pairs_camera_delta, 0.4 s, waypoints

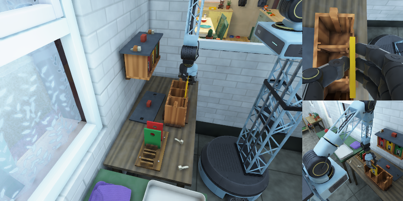R 259 -149 1225, 16 43 89, 96 15 -25, 3, tips 0 -15 175, 30 10 178, 0 11 178, -30 12 178. Base. Camera 923, 0 -79 -61

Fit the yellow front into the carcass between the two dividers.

position x=-1 y=+72 z=+52 rotation rx=+0.9 ry=+0.1 rz=-0.2 grip=-3 thumb thumb_x=+0 thumb_y=+27 thumb_z=-14 index index_x=+0 index_y=-18 index_z=-9 middle middle_x=+0 middle_y=-14 middle_z=-6 ring ring_x=+0 ring_y=-14 ring_z=-6 | base forward=+0 left=+0 turn_left=+0.0
